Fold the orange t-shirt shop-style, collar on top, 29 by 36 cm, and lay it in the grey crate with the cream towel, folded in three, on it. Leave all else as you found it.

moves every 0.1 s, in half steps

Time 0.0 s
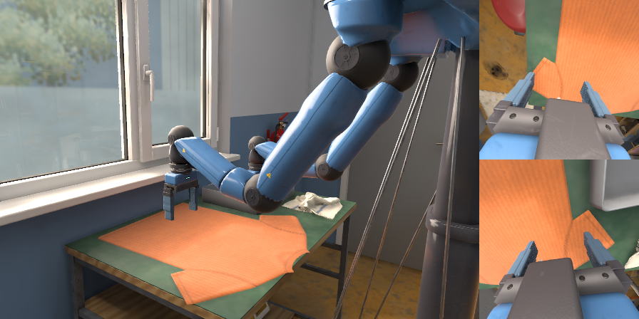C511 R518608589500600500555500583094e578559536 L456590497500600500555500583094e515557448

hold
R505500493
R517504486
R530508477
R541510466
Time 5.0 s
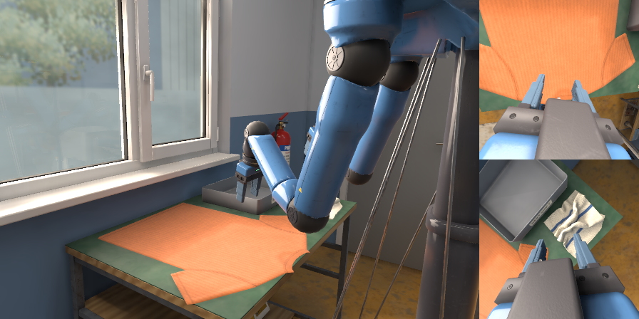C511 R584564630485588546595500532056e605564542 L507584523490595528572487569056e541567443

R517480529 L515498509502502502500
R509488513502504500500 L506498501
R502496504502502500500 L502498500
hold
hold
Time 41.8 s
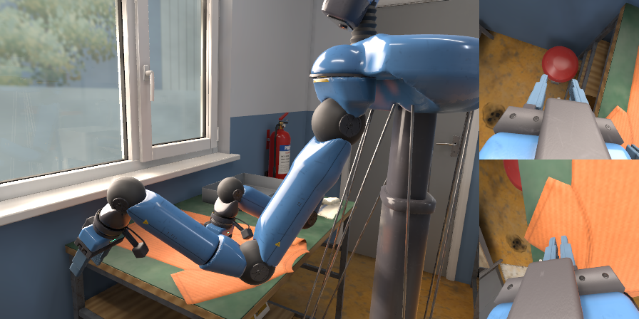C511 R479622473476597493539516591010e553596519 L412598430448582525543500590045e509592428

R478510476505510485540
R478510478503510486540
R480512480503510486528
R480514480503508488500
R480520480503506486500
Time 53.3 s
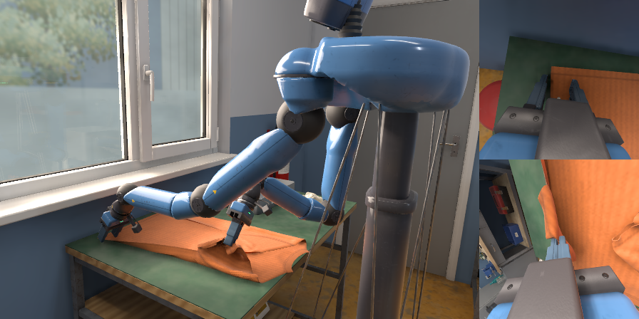C511 R492617501463581454536558573003e584604545 L380631543453582533558500581045e477575485

hold
hold
hold
L502504504500500498460
L505504508500500498460
L510504515498500500460
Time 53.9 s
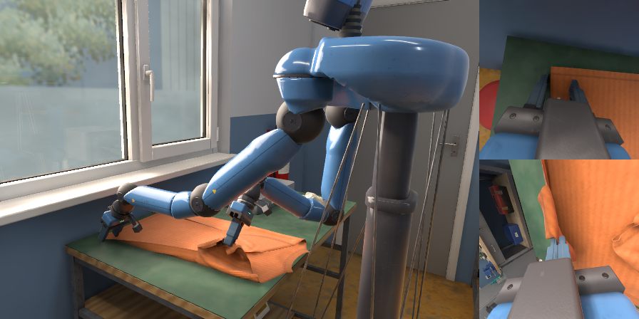C511 R492617501463581454536558573003e584604545 L380631544453582534558500581045e477575485

L512502519
L511502515500500500460
L507504509500500500490
L504502504500500500493
L502504500500500500495
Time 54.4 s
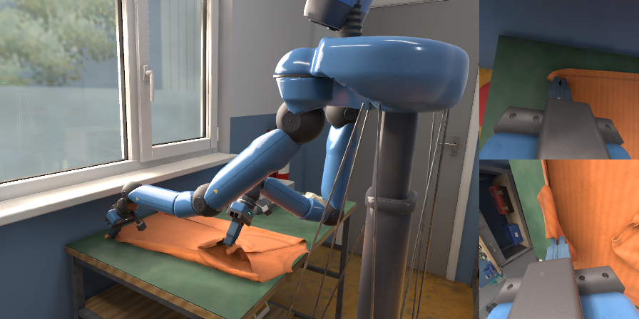C511 R492617501463581454536558573003e584604545 L382631547453582534558500581003e478575487

L500504500
hold
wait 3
R503500506 L502496502
R507500513 L504490504
R512500521498500500500 L507480509
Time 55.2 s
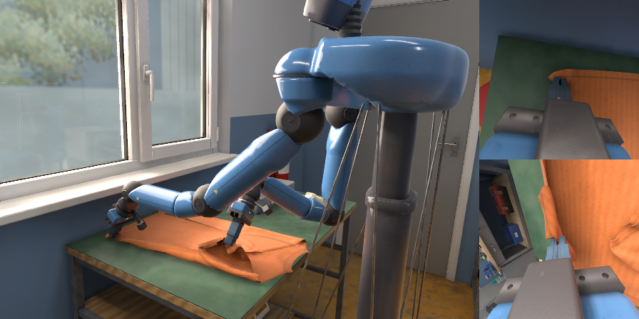C511 R493617502463581454536558573003e585604545 L383630548453582534558500581002e478576487

R517500529496500502500 L510470515
R519500534 L514470521498498500500
R524500538496500500500 L517474527496496502500
R524502540496500500500 L519478532495496507500
R524504542496500502500 L521482534493494507500
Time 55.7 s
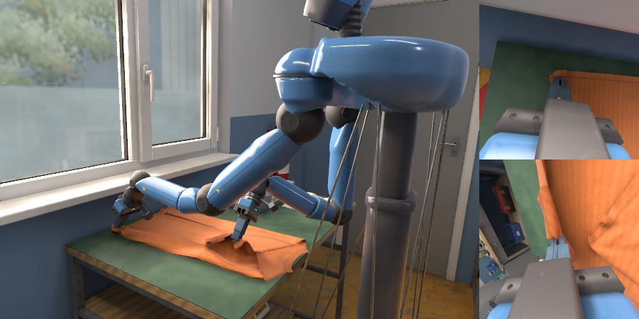C511 R498617512462579451535561571003e593604546 L387623554451581531556503583002e481576490

R524506542 L524486538493492507500
R522510540498500502500 L524492538493492509500
R522512538498498502500 L524500538493494509500
R524514538496498502500 L522504538493494509500
R524516538 L520508538493492509500
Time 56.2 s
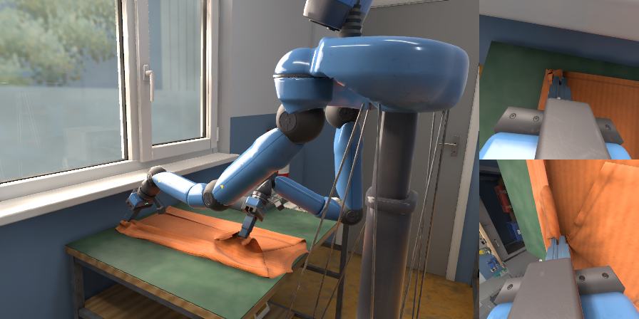C511 R505620523461576449533564570003e602603544 L393622565443579521550513586002e485574498

R522518538 L520510536493492507500
R519518534 L517512531495492507500
R517518527 L514514525495494507500
R512514519 L510512517497496506500
R507510513 L507508511496496504500
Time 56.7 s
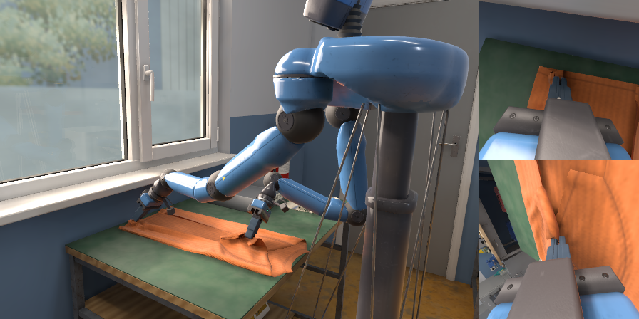C511 R510625531461576449533564569003e607602540 L397626573437576513543521588002e487569506

hold
L500500502
hold
hold
hold
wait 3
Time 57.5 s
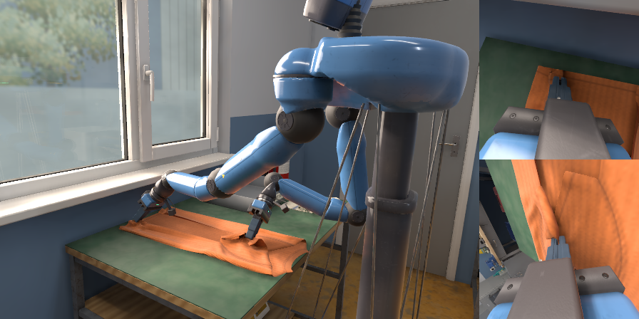C511 R510625532461576449533564570003e607602540 L398626573436576512542522588002e487567507

L504502504502502500500
L507502509504502500500
L507502511504502498500
L505500510
L503500506502502500500
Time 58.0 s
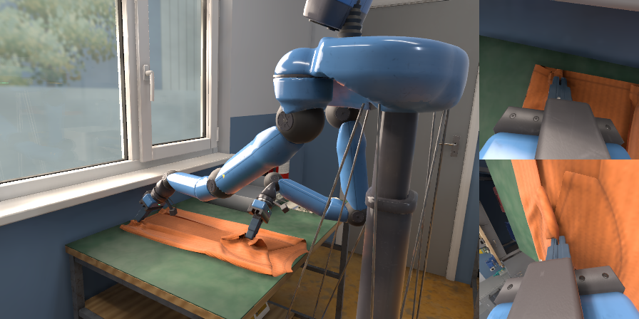C511 R510625532461576449533564570003e607602540 L399627576437576515544519588002e487568507

L502500502
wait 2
R502500500500500500521 L500498500500500500522
hold
L500500500
hold
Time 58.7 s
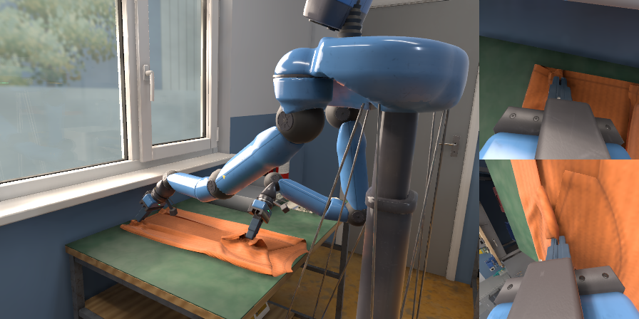C511 R510625532461576449533564570003e607601540 L399627576437576516544519588008e487568507

hold
hold
hold
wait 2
R500500502502500500500
R500500502504502500500 L502500502502502498500
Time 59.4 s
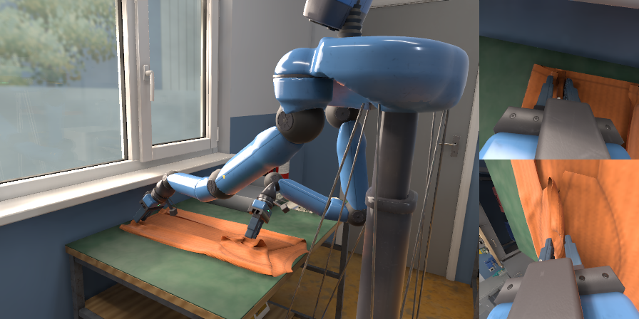C511 R510626532461577450533563570024e607601540 L399627576437576516545519588024e487568507

R502500502508502499500 L502500504502504496500
R502500504510502499500 L503500506504504496500
R503500506514502499500 L505500510506504495500
R505502506516502498500 L507502511505506493500
R507502505516502498500 L507500513505506493500
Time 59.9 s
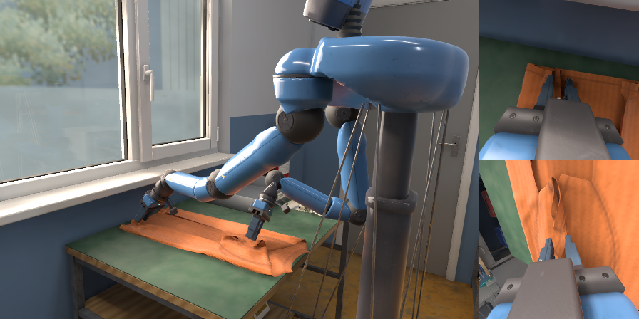C511 R511626534461583460536554576024e609601541 L400627578442579522549513586024e487568506

R505502508514502499500 L510500515505506493500
R505500508514502497500 L512502519505506493500
R507502507516502496500 L512502523506506495500
R507502509516504498500 L515502527508506495500
R507502509516504496500 L517502529508506495500
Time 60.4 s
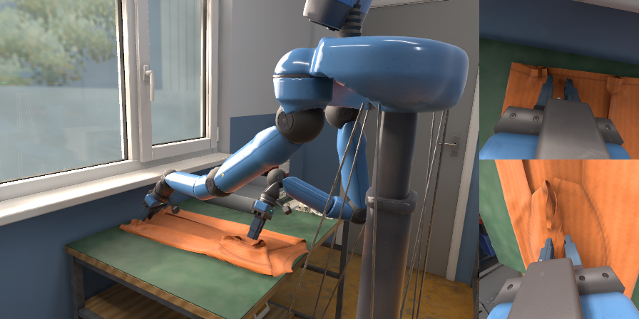C511 R513626536462589473539542582024e610601543 L404628584448580529555505584024e486567507

R507502509516504496500 L517500527508506495500
R505502510516504496500 L514500519506506495500
R507502509514504495500 L509498509504504496500
R507502509514502495500 L506492499
R507502511516502496500 L507484491500498498500
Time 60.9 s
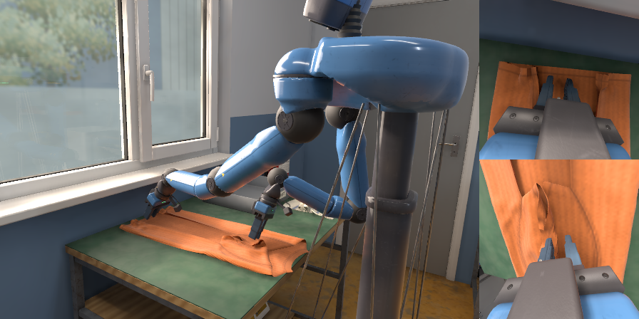C511 R514627539465593487543528586024e610601545 L407627587451581534557500582024e487567508

R509502511516504496500 L511478487
R511502513516504494500 L515472485498498498500
R514500517514504495500 L514470483498498498500
R519500526514504497500 L514472481500498498500
R524500538514504497500 L512474479500498498500
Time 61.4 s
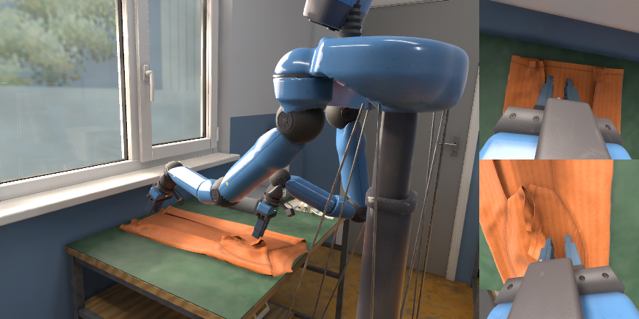C511 R518628544469595502547514587024e611601547 L411619582452582532556500583024e491574503

R528500541514504497500 L510478481498496498500
R528498541512504499500 L510482481
R518494536510502503500 L508484479500498500500
R505488530511502505500 L506486475500496500500
R491480529509502507500 L503488474500496500500
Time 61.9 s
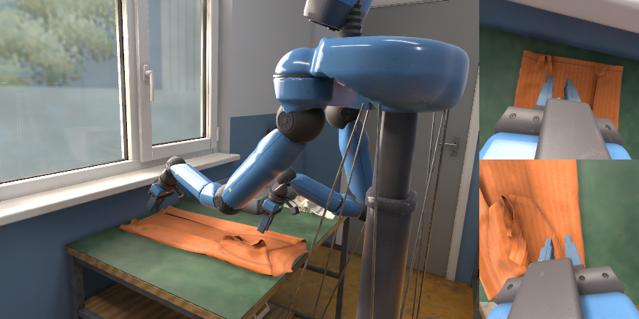C511 R523626554467594512549506587024e617599545 L413615576452582530553500585024e493578500

R481472532509502507500 L503490472500496500500
R475470531509502507500 L503492474500496500500
R474470525507500505500 L502492476
R480476518504500504500 L500494482500498500500
R485484511 L501496488
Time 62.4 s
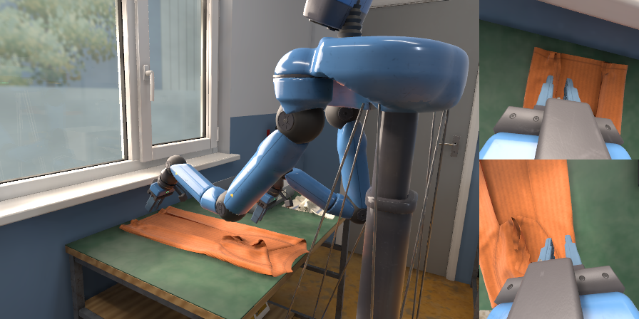C511 R517618561462591518550504587024e610601543 L413613570451582529551500586024e495582496

R493492507502500502500
hold
L500500500
hold
L498500500500500500512
L488504497
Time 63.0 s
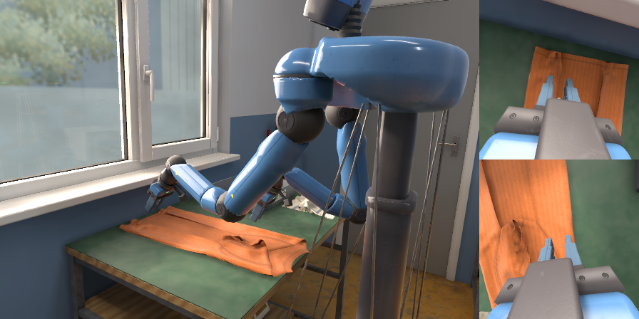C511 R516618562462591518550503587024e609601543 L413613570451582529551500586024e495582495

L475508490502500502500
L458514484504502504500
L444518479507504505500
L438520478509504505500
L440520478507502505500
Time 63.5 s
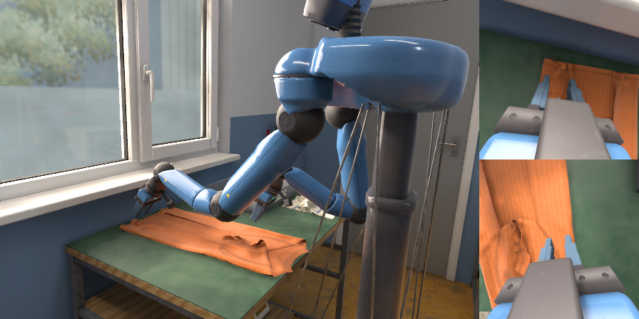C511 R516618562462591518550503587024e609601543 L401617566449579534553498585036e490581493

L454514482505502506500
L471510489504502504500
L485504495
hold
hold
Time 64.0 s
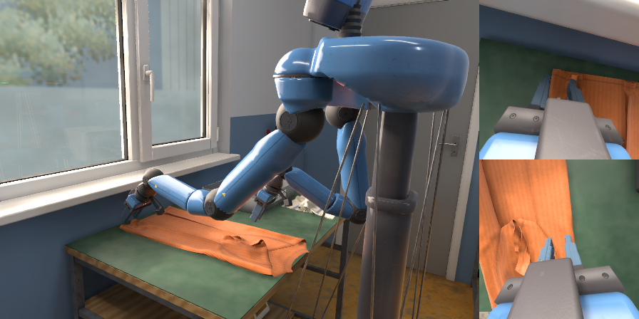C511 R516618562462591518550503587024e609601543 L393620563447577537554497584036e486579491

hold
R499498494498500500486
R498498484
R496500474496500498500
R493500467496498496500
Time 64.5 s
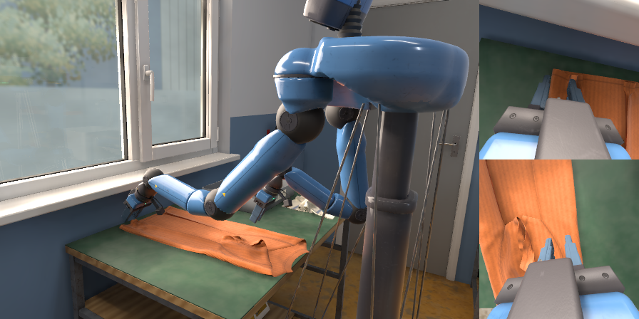C511 R516618558463591516550505587019e609601544 L394619563447577537554497584036e487579491

R492500459494498497500
R493502452492498497500
R491502451492498497500
R491500451492498497500
R489500451492498497500
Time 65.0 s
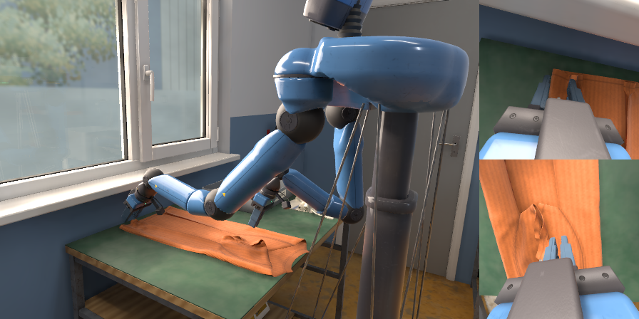C511 R513618544465593509548509587010e603602547 L394620563447577537554497584036e487579491

R489502451492498497500
R489500453490498499500
R489502453490498499500
R487504449492498497500
R485506445492498497500
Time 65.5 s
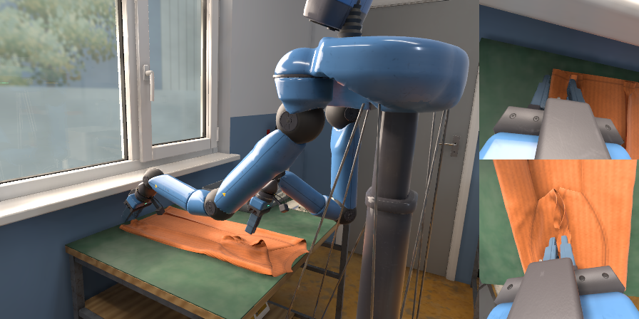C511 R510619531467595502547515587010e597603548 L394619563447577537554497584036e486579491

R485508445492498497500
R485512449492498499500
R490516459492498499500
R499520470494498497500
R504528482497500492500
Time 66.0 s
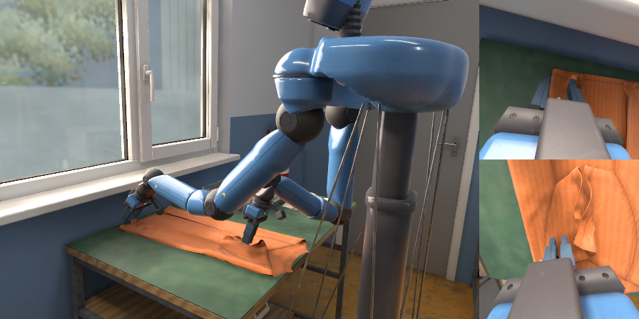C511 R507624519470595495546519587010e592604547 L394620563447577537554497584036e486579491

R509534493501500490500
R517524512505502491500
R525510532508502495500
R530502543508502497500
R533500549506502497500
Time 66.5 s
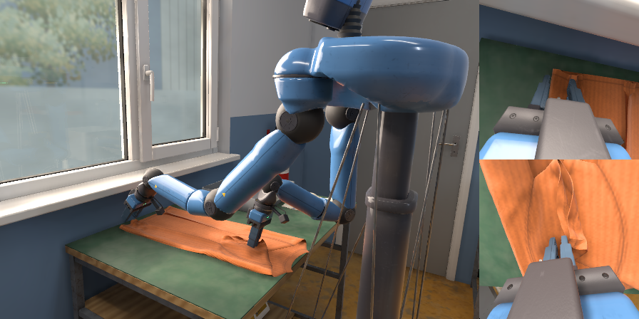C511 R513628526476597501549511587010e596603548 L394620563447577537554497584036e486579491

R533500549506502499500
R530502545508502501500
R530502543508500501500
R530500543508500501500
R528500541508502501500
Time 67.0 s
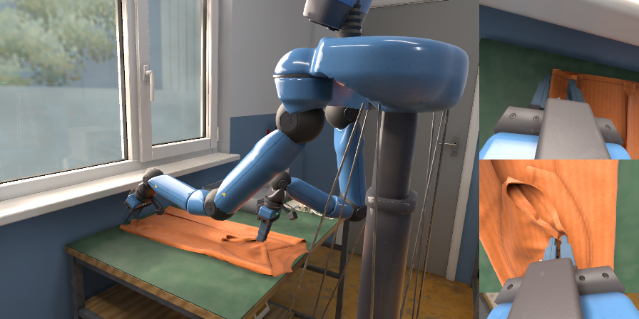C511 R522629539475597507550506587010e608601550 L394620563447577537554497584036e487579491

R526500538506502501500
R519500534506502503500
R511496533507500507500
R501490534507500509500
R494484537507500509500
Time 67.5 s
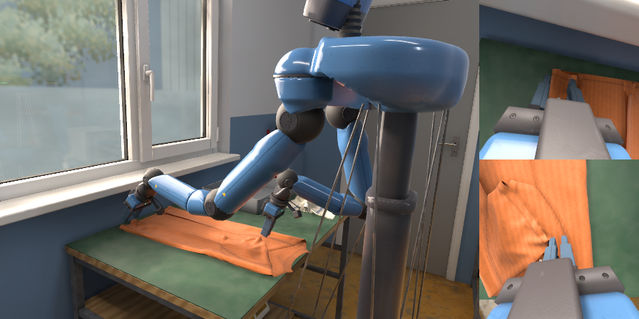C511 R525627549470594513550504587010e617599549 L394619563447577537554497584036e487579491

R484476540507500511500
R476472543507500511500
R472472539507500509500
R473474531507502507500
R478480522505502506500
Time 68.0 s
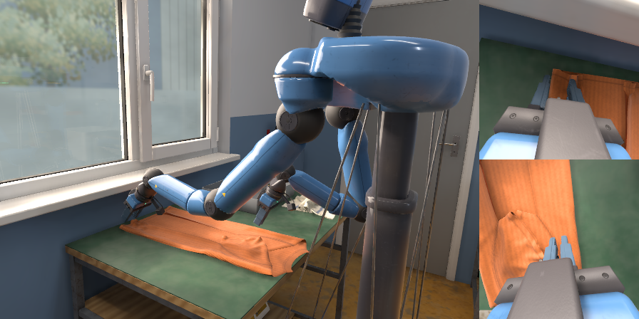C511 R518620558462591519550503587010e614600545 L394620563447577537554497584036e487579491

R485488515502500504500
R493494509
hold
hold
hold
R491496507500500502526
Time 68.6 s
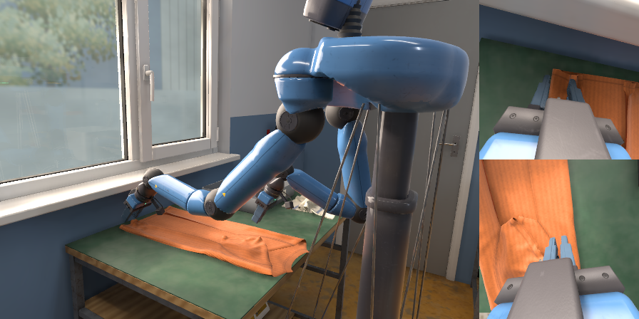C511 R517619560461590519550503587010e612600544 L394620563447577537554497584036e487579491

R477490516502500504500
R462486528502500504500
R452482539502500504500
R438480548503500506500
R429480555503498508500
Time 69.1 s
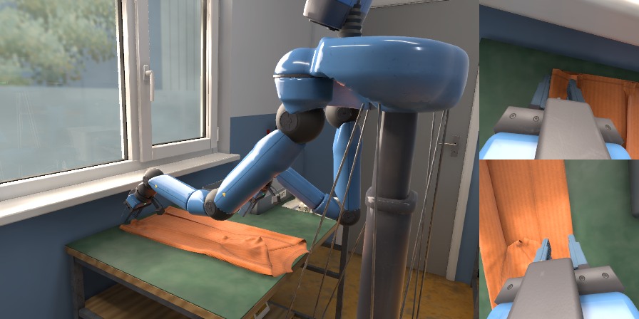C511 R503615571457588521549504587036e599603543 L394620563447577537554497584036e487579491

R425480555503498508500
R425484555505500508500
R423488554505500508500
R421492554505500510500
R421496554505500508500
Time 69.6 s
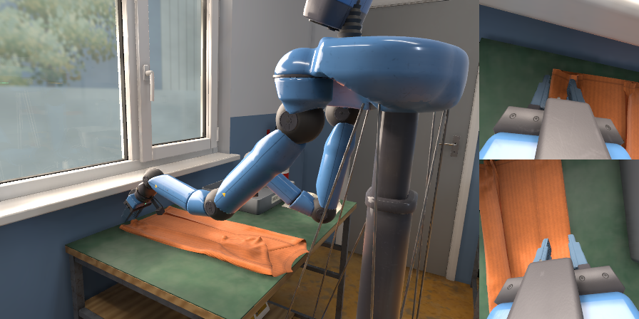C511 R482612586450584524548504587036e578603549 L394620563447577537554497584036e487579491

R423500552505500508500
R422502550505500508500
R423504552503500508500
R421504552503500508500
R421506552505500506500
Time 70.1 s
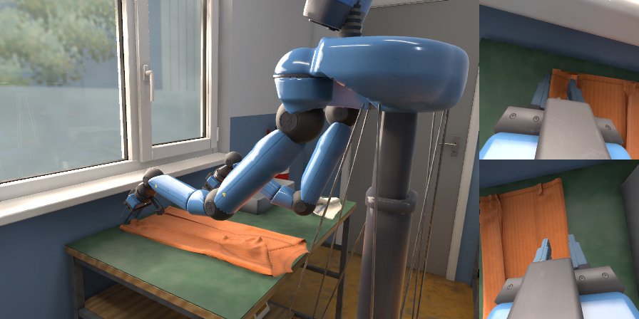C511 R460613601445580526548504588036e561599557 L394620563447577537554497584036e487579491

R420508550505500506500
R422510550503500506500
R422514548503500506500
R424516546
R431518539
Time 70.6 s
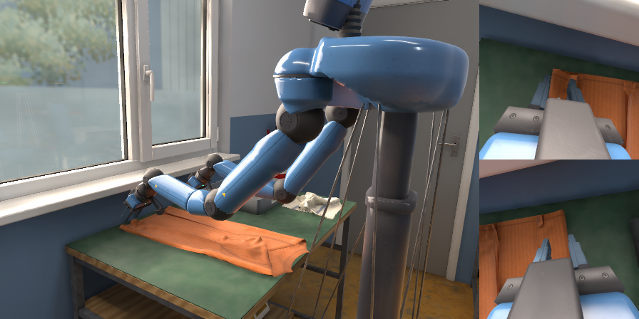C511 R438616615443577528548504588036e545590565 L394620563447577537554497584036e487579491

R443516530
R458514520502500502500
R471510513
R486504505500500502500
R496502500
